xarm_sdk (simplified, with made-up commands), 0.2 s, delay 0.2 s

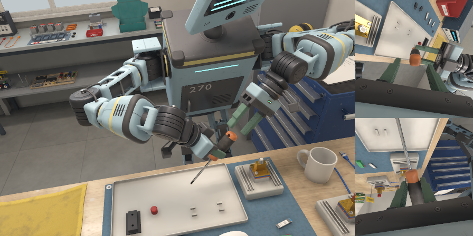R 507 -109 180, -16 64 -75, -97 -23 0, 31. L 489 -40 238, 16 -69 -71, 17 -69 70, 60. Base. Camera 1041 -293 740, -78 11 -61, 20 98 -7
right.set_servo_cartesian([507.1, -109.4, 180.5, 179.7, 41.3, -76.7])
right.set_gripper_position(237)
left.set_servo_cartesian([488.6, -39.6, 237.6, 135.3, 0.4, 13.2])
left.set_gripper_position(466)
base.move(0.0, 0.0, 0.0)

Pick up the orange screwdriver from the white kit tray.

right.set_servo_cartesian([506.8, -109.2, 180.8, 179.9, 41.3, -76.5])
right.set_gripper_position(117)
left.set_servo_cartesian([491.2, -45.4, 232.8, 134.8, 0.4, 12.7])
